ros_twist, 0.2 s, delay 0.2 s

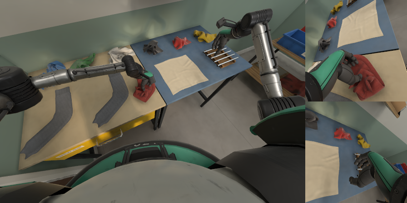R 581 -437 948, 0 0 -100, 97 -25 0, 44, tips 16 17 124, 21 76 125, 4 76 125, -13 76 122, -28 78 109. L 471 -27 818, -11 10 -99, -71 69 15, 36, tips 15 -22 124, 21 -72 125, 4 -73 125, -13 -73 122, -28 -75 109. Base. Head -8 57. Camera 103 -10 1320, 46 -7 -88, -13 -99 1

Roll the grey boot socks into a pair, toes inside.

right_twist: {linear: {x: 0.000, y: 0.000, z: 0.000}, angular: {x: 0.00, y: 0.00, z: 0.00}}
right_gripper: {position: 0.044}
right_thumb: {thumb_x: 0.000, thumb_y: 0.000, thumb_z: 0.000}
right_index: {index_x: 0.000, index_y: 0.000, index_z: 0.000}
right_middle: {middle_x: 0.000, middle_y: 0.000, middle_z: 0.000}
right_ring: {ring_x: 0.000, ring_y: 0.000, ring_z: 0.000}
right_little: {little_x: 0.000, little_y: 0.000, little_z: 0.000}
left_twist: {linear: {x: -0.015, y: 0.015, z: 0.055}, angular: {x: -0.18, y: -0.19, z: 0.00}}
left_gripper: {position: 0.041}
left_thumb: {thumb_x: 0.000, thumb_y: 0.000, thumb_z: 0.000}
left_index: {index_x: 0.000, index_y: 0.000, index_z: 0.000}
left_middle: {middle_x: 0.000, middle_y: 0.000, middle_z: 0.000}
left_ring: {ring_x: 0.000, ring_y: 0.000, ring_z: 0.000}
left_little: {little_x: 0.000, little_y: 0.000, little_z: 0.000}
cmd_vel: {linear: {x: 0.000, y: 0.000}, angular: {z: 0.00}}
head: {pan: 0.00, tilt: 0.00}
